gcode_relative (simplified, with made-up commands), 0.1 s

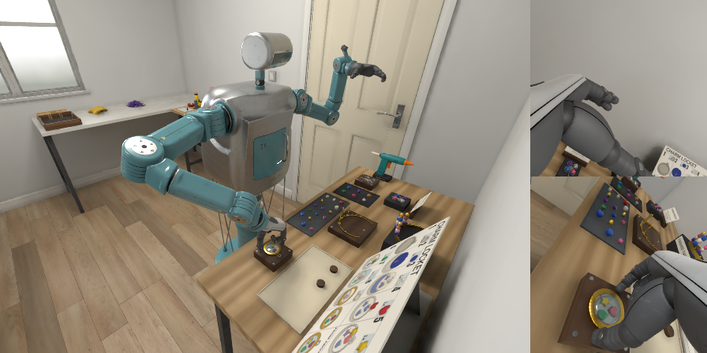R 401 -280 50, 0 -1 -100, 32 95 -1, 41, tips 15 8 124, 16 85 126, 6 43 74. L 353 347 498, 45 -86 -24, -89 -46 -2, 96, tips 15 12 123, 21 -106 124, 4 -106 125. Base. Camera 783 -726 636, -59 64 -49, 73 68 0

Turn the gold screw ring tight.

T1 G91 G1 X-0.5 Y0.4 Z0.1 A0.1 B0.1 C11.3 S40.8
